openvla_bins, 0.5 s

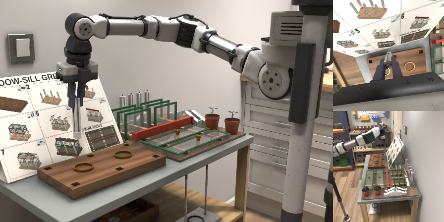R -268 -25 1107, -14 92 36, 70 -17 70, 17. Base. Camera 446, 1 -97 -25

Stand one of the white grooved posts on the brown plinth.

88 170 68 128 130 128 0 128 128 128
